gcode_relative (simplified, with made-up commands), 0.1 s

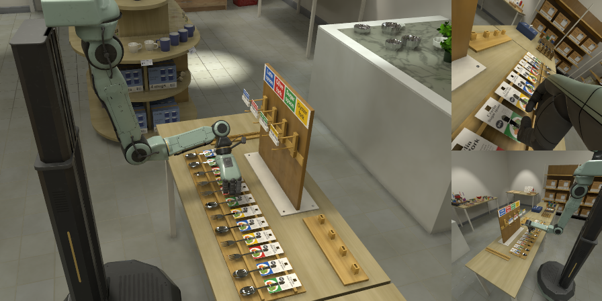R 517 -33 68, 2 -5 -100, 9 -99 5, 2, tips 23 41 129, 24 72 131, 8 53 90, -13 48 80. Base. Camera 227 -1398 1201, 15 82 -55, 99 -17 2

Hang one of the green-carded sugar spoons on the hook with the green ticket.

G91 G1 X-0.9 Y0.9 Z-2.7 A0.2 B0.1 C-0.2 S2.7
